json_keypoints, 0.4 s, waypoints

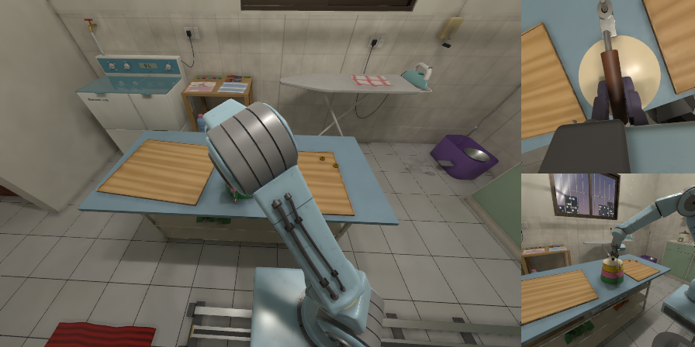R 561 300 213, 49 -12 -86, -27 -96 -2, 19. Base. Camera 19 188 675, 67 3 -74, 4 -100 0
{"arm": {"points": [502.5, 314.5, 317.1, 566.6, 318.4, 213.8, 556.0, 281.0, 213.2]}, "base": [0.0, 0.0, 0.000]}

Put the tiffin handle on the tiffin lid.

{"arm": {"points": [502.3, 314.4, 317.0, 567.8, 323.1, 213.9, 554.5, 275.9, 213.2]}, "base": [0.0, 0.3, 0.000]}
